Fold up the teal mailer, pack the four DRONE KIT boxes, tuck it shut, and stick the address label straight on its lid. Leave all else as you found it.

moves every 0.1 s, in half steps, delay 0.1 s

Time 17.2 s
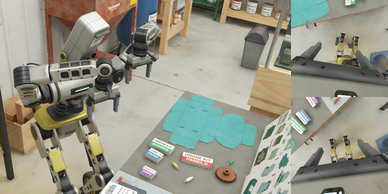C532 R474699534500600500422500437110e403658527 L507691599500600500422500437110e521655667

hold
R500494500 L500494500
R500482500e500482500 L500482500e500482500
R500464500e500464500 L500466500e500464500
R500452500e500454500 L500452500e500454500
R500446500e502454502 L500446500e498454498
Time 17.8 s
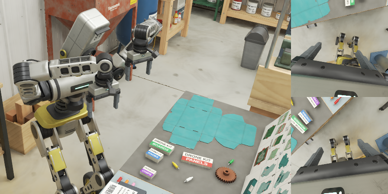C532 R474694534500600500422500437110e403654527 L507686599500600500422500437110e521651667

R500452500e500456502 L500452500e498456498
R500458500e500458500 L500458500e500458500
R500462500e500458498 L500462500e500458500
R500472500e498460496 L500472500e504462502
R500488500 L500488500
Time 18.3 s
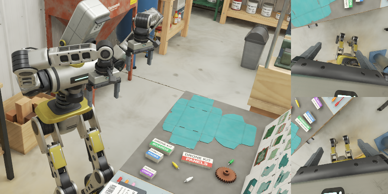C532 R474681534500600500422500437110e404642527 L507674599500600500422500437110e521639667

hold
hold
hold
hold
hold
B500500504
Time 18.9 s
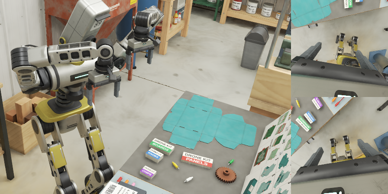C532 R474681534500600500422500437110e403640527 L507673599500600500422500437110e521637667

B500500511
B500500519
B500500525
L500500502 B500500532
R502500500 B500500539
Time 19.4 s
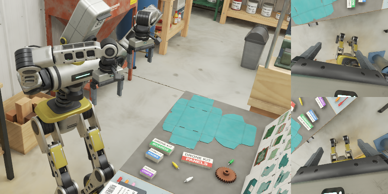C532 R478681537500600500425500434110e408640526 L508673603500600500425500434110e519637672

B500500546
B500500552
R500500502 B500500558
B500500563
B500500568
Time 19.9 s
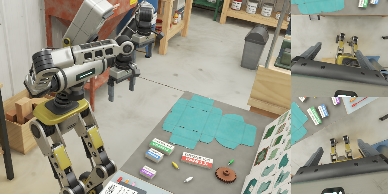C532 R493681547500600500438500422110e426640524 L510673618500600500438500421110e509637688

B500500572
L500500502 B500500576
B500500579
B500500581
B500500583
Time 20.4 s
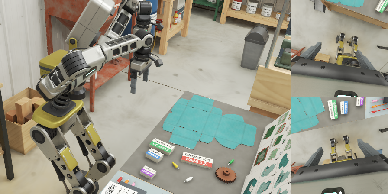C532 R510681569500600500461500408110e452640528 L508673642500600500462500408110e488637709

R500500500 B500500585
B499500586
B499500586
B500500585
B500500584
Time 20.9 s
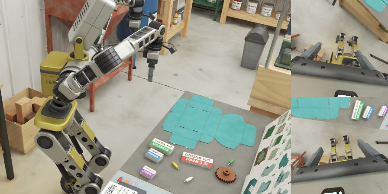C532 R522681598500600500492500400110e480640542 L497673667500600500492500400110e458637724

B500500582
B500500580
B500500577
B500500573
B500500569
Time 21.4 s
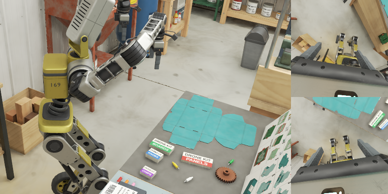C532 R525681628500600500522500402110e501640562 L481673686500600500522500403110e426637729

B500500564
B500500559
B500500553
B500500547
B500500541
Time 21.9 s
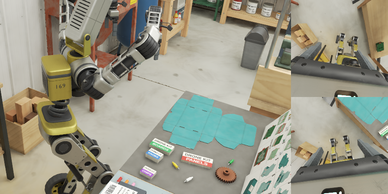C532 R521681651500600500544500410110e513640581 L465673698500600500544500410110e401637727

L502500498 B500500534
R500500498 B500500527
R502500498 B500500520
B500500513
B500500506
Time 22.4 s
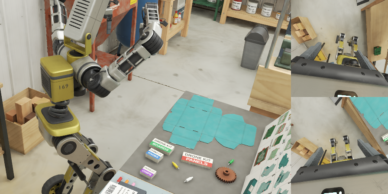C532 R517681662500600500554500416110e518640592 L456673701500600500554500416110e389637723

R500500498 B505500503
B516500503
L504500502 B529500506
B541500510
B550501512
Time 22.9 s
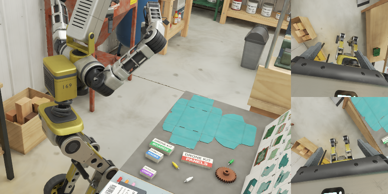C532 R521681667500600500556500417110e523640597 L459673705500600500556500417110e392637726

B557501514
B563501515
B566501516
B566501515
B563501515
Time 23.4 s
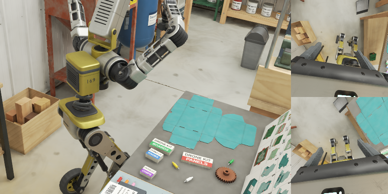C532 R542681687500600500560500420110e550640619 L478673723500600500560500420110e412636742

B559501514
B552500512
B543500510
B532500508
B520500505
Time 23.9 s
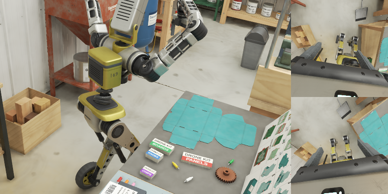C532 R564681712500600500564500423110e574640643 L499673744500600500564500423110e431636758

B508500502
B501500496
B498500488
B498500479
B498500470
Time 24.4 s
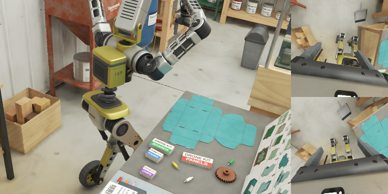C532 R569681716500600500564500423110e578640645 L504673748500600500564500423110e436636761

B498500462
R502500498 B498500454
B497501447
B496501440
B496500434
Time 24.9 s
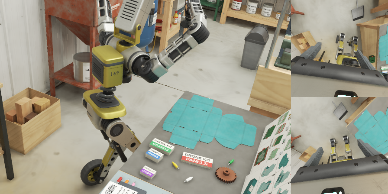C532 R574681703500600500553500415110e573640630 L513673744500600500553500415110e449636767

L502500498 B496500429
B495500425
B494501421
B494501418
B495500417
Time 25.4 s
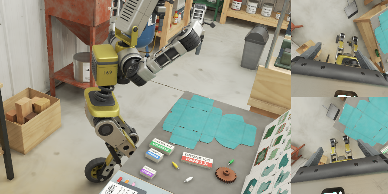C532 R579681677500600500530500405110e558640606 L531673732500600500530500405110e475636770

B495500416
R500500498 B495500416
B494501417
B494501420
B495500423
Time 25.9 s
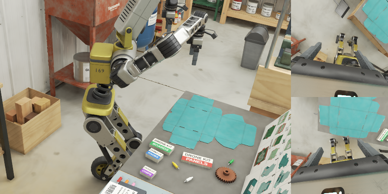C532 R574681642500600500496500400110e534640584 L547673710500600500496500400110e505636766

B495500427
L500500500 B496500431
B496500436
R500500502 B496500443
B496500450
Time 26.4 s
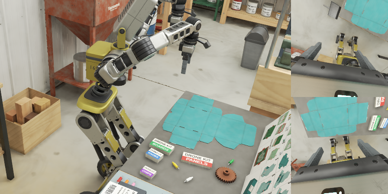C532 R564681619500600500472500404110e508640572 L554673691500600500472500404110e529636754

R500500502 B497501458
L500500502 B498501466
B499500474
B499499483
R502500500 L500500500 B499500492
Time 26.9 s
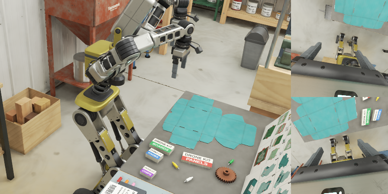C532 R554681606500600500457500410110e493640568 L556673679500600500457500410110e540636746

hold
hold
hold
hold
hold
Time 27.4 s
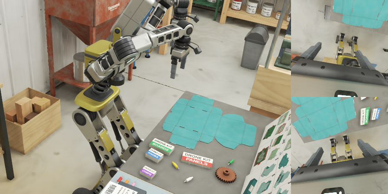C532 R553681604500600500455500411110e492640568 L556673677500600500455500411110e541636745

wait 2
L502500502
L506498506498496500500
L512494510494492500500
L518492515492490498500e491508520
L525490521490488498500e485510526
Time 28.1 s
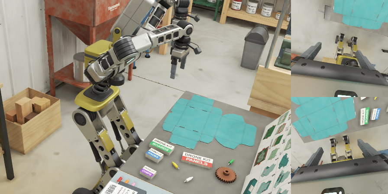C532 R553681604500600500455500411110e492640568 L557673678500600498457498410110e541637747

L529490527486486500500e485516532
L533488533484482500500e487522538
L537490539482480501500e485528540
L541492543480480501500e485534544
L546494549478478501500e485540546
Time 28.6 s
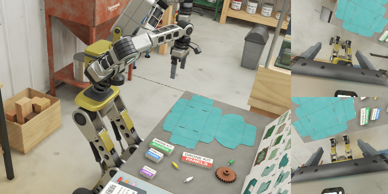C532 R553681604500600500455500411110e492640568 L565670686502599485471486405110e537642756

L548498553476476503500e487546546
L548504557474478505500e489554546
L548512557472478507500e493560544
L550520554472480507500e497566542
L552530550472482509500e503570536
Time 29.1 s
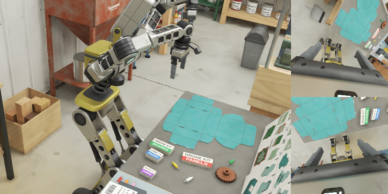C532 R553681604500600500455500411110e492640568 L577670701504593463491463408110e534656768

L551538544472484511500e507574530
L551546532472486513500e515578522
L551554520472490513500e522580513
L550562504474494515500
L548566489478498515500e538572495
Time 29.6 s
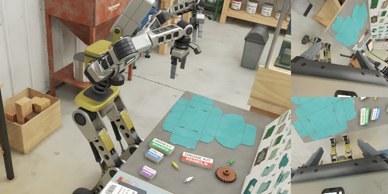C532 R553681604500600500455500411110e492640568 L589679711502581441507441419110e537676775

L545568471482502515500e545570483
L541566453484506512500e553566474
Re500498498 L538564437488510512500e557556462
L532558423492514510500e559542456
L525552411498516506500e564528446
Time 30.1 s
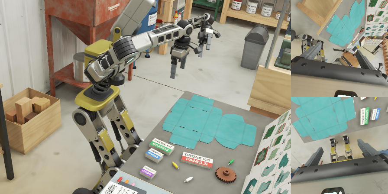C532 R553681604500600500455500411110e492639568 L602699702490568427514428432110e550694770

L519550405502518504500e560520442
L513544406508518502500e556512438
L507542408512518498500e554498436
L503542414518518493500e548490436
L502542424524518491500e544484435
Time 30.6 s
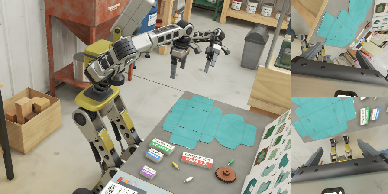C532 R553681604500600500455500411110e492640568 L608711678475570433505431427110e566699754

L504542436528518487500e538476437
L504540450530518485500e532470441
L507536462529516483500e526468447
L511532472529514481500e518466449
L515526480529514479500e517464451
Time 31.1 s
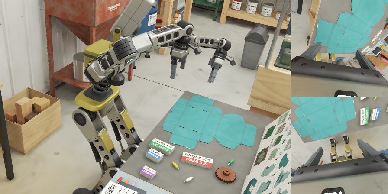C532 R553681604500600500455500411110e492640568 L609722662475587457485453413110e576692738

L516520488529512479500e513464456
L518514493529510479500e509468460
L520510497525508479500e507468464
L520506499521508481500e505470468
L518502503520506485500e501476476
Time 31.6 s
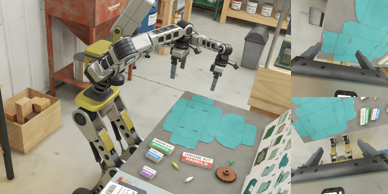C532 R553681604500600500455500411110e492640568 L614727659488598484469481407110e580683726

L514498504518504487500e499478480
L512498504514502490500e500482484
L510498502510502492500e500484486
L506498502506502494500e500492494
hold
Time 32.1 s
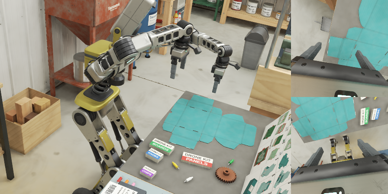C532 R553681604500600500455500411110e492640568 L617727659499600499465499406110e580678721

L500500500
hold
hold
R504506496500500500484 L500502500500500500484
R519534479500498500500 L502508498
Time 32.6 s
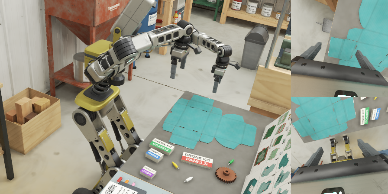C532 R553681604500600500455500411110e492640568 L618727659500600500464500407109e580678721

R537564461500496500469 L504516494500500500483
R544582451 L504520492
R546582451500496500484e523538481 L504520494500500500484
R544580451e526538487 L504520494
R546580451500496498484e528542487 L504520494500500500484
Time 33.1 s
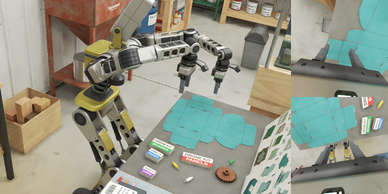C532 R563699594500600500458500409063e497648564 L619731658500600500464500407063e580679720

R546582451500496498500e530544489 L504520492
R544582451500496500484 L504520492500500500485
R545582453500496500500 L504522494
R546582451498496498485 L504522494500500500484
R546580451498496498500 L504520494
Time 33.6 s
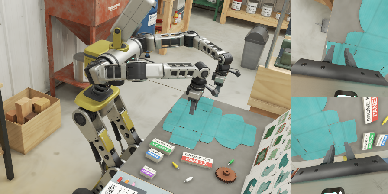C532 R575721581499600501461500408018e505660562 L620737656500600500464500407018e581682717

R544580451500496500484 L504518494500500500484
R544582451500496500500 L504520494
R543576455 L504520494
R527546471500498498500 L502512496
R510516490
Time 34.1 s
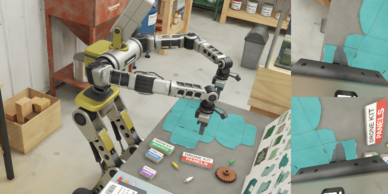C532 R587741569499600500464500407000e515676565 L621742655500600500464500407000e582684715

hold
hold
R504532500 L502534498
R504564500 L502564496
R504568502 L502566496
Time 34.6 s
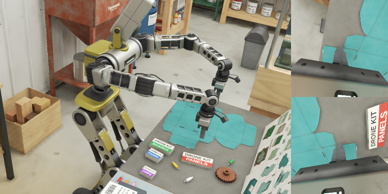C532 R588747568500600500464500407000e516679565 L621747654500600500464500407000e582685715

R502544504 L502544496
R502520510e508504508 L498522492
R504506512 L496506488
R504506514500500500500 L494506488
R502502508 L496504490
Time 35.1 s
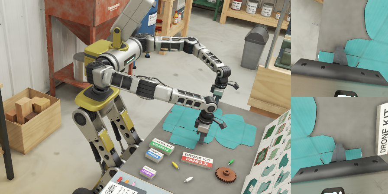C532 R588754569500600500464500407000e518683566 L621754653500600500464500407000e582690713

R502486508 L496486490
R504466512504500500500 L494466486498502502500
R506456516514500496500 L491456482486500504500
R511460526526500489500 L489460474474500511500
R515468538534500487500 L485470464466502515500
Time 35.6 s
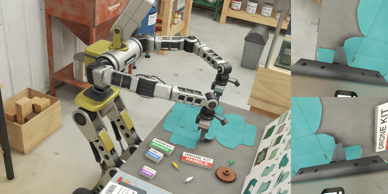C532 R589749571501600503464503407000e517681566 L620749651499600497464497407000e582688713

R519474547536498485500 L481476453464502515500
R524486559536498485500 L474486441464502515500
R526494557534500487500 L474494439468500513500e500516502
R524500557526500491500 L476500441474498511500e502514490
R524510557516500494500 L478510445482500507500e501514482
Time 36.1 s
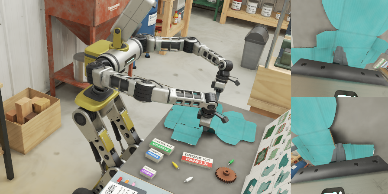C532 R594743584513593534466537413000e515684562 L615743638487593467466464413000e582691717

R522526553508500496500 L480526449490500504500
R519534543 L481534455
R513536536 L485536464
R511534526 L489534474
R506522514 L496520486
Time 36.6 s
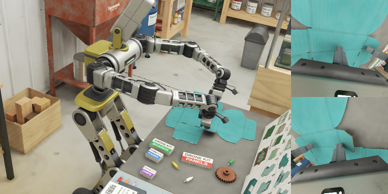C532 R599750596515591539467542415000e519689567 L610750626484591461467458415000e582695710

R500502500 L500502500
R489472478496500502500 L509472524504500498500
R481446455492500504500 L517446545510500496500
R466442441482500507500e477446477 L518442565518500491500
R452458437474500511500e469442475 L508458578526500489500
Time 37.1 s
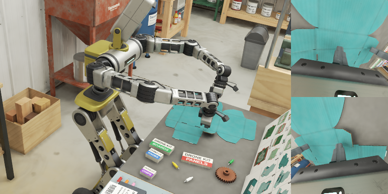C532 R597744591514593535466538414000e518687566 L612744631486593465467463413000e582693711

R431482456474500511500 L482484581526500489500
R411502479478500511500 L452502578522500491500
R398514495480500509500 L430516574520500493500
R394518503482500507500 L424518572518500493500
R394520505484500508500e443468468 L420520571518500495500e482490559
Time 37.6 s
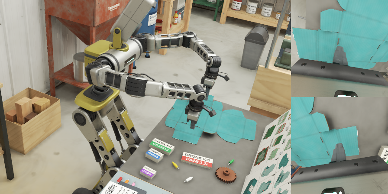C532 R575743583506599514464516408000e506674555 L602743652495599485464484408000e580686726

R394520505484500508500e447470476 L420518571518500495500e484490557
R394520507484500508500e449472480 L418520571516500494500e482496551
R398518507486500508500e455478483 L424518566516500494500
R436512504 L453512541
R478504503496500502500 L484504514
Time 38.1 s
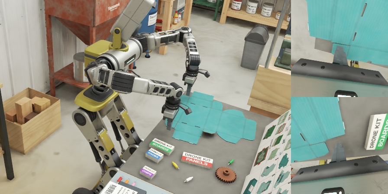C532 R550747584501600501464502407000e492667548 L582747668500600498464499407000e575685740

R500502500
hold
hold
L500500498
L500500498
L500500498
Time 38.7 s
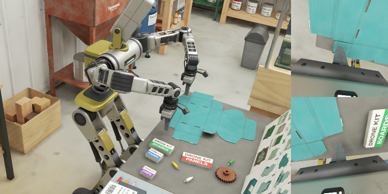C532 R547748584500600500464500407000e491666548 L580748670500600500464500407000e574685741

hold
hold
R541500483510500496500 L544500501492500504500
R583500465520500493500 L590500503484498506500
R603500457524500491500 L612502505480496509500
R601502459522498489500 L610502503478498509500
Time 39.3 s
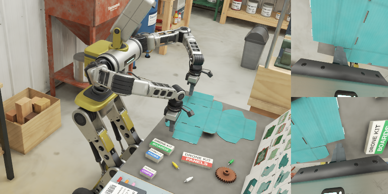C532 R556748581502600507463507407000e493670547 L590748670498600494465494407000e574687743

R599506459522500489500e547542517 L606506495478498507500
R599512463522500489500 L604512483480498507500
R595516467520500489500 L593520471482498507500
R585522471518500491500 L581524461484500504500
R558516486512500494500 L547518457488502502500
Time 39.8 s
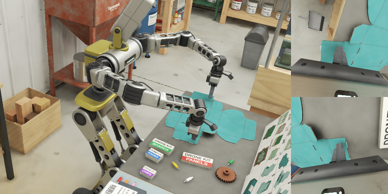C532 R582750571510596527465529411000e506683553 L617750668490597476468474409000e577691737

R526508501 L511508454
R506500508 L491500454
R502498508 L487500454500502498500
R504500508 L489502454
R504500510 L489502454500502500500e507492468
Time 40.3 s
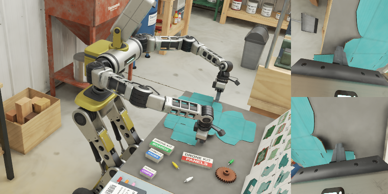C532 R589752570513594532466534412000e512688558 L622753656489595471467469411000e580694726

R504494512506500498500 L489492460492502504500e501496482
R506484514514500496500 L489478470482502507500
R507480518516500494500 L489476476478500509500
R509480522514500494500 L489478476482500507500
R511478526510500496500 L489476472490500504500
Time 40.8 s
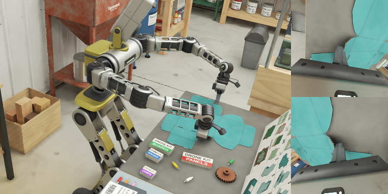C532 R591749574515591539467541415000e511689558 L619750647485591462467459415000e581694723

R513476532 L487474468
R515478540500500500500 L483478461500500500500
R517484545496500502500 L481486457504500500500
R520496549496500502500 L481498453504500498500
R522506549496500502500 L480508451504500498500
